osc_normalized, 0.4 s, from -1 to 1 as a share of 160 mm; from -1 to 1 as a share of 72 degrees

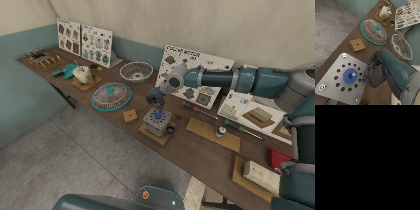R 480 100 113, -13 -6 -99, 37 92 -10, 8, tips 17 31 106, 17 65 108, 6 43 73, -10 41 64, -21 39 57. Base. Camera 129 14 558, 63 13 -76, 20 -98 0

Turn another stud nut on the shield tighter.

[0.010, 0.007, 0.003, 0.066, 0.024, 0.488, 0.86, 0.000, 0.000, 0.000, 0.005, -0.016, -0.004, 0.000, 0.000, 0.000, 0.001, 0.002, 0.000, -0.005, 0.000, 0.006, 0.000, 0.000, 0.000]
